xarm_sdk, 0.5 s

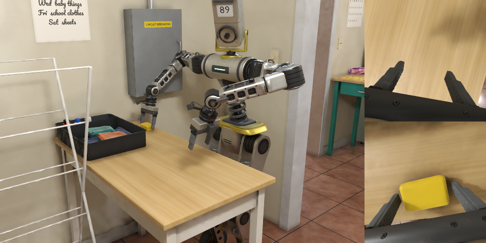R 230 -504 30, 22 1 -97, 8 -100 0, 100. L 421 218 156, 2 -35 -94, -100 -6 0, 80. Base. Camera 1256 1225 631, -57 -77 -28, -80 60 -1
right.set_servo_cartesian([230.2, -503.7, 29.7, 179.7, -12.9, 4.9])
right.set_gripper_position(770)
left.set_servo_cartesian([420.8, 217.9, 156.1, -179.9, -20.3, -86.8])
left.set_gripper_position(616)
base.move(0.0, 0.0, 0.0)

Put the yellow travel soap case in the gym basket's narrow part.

right.set_servo_cartesian([230.3, -503.8, 29.5, 179.7, -12.9, 4.8])
right.set_gripper_position(723)
left.set_servo_cartesian([420.7, 217.9, 155.8, -179.9, -20.3, -86.8])
base.move(-0.1, 0.0, 0.0)
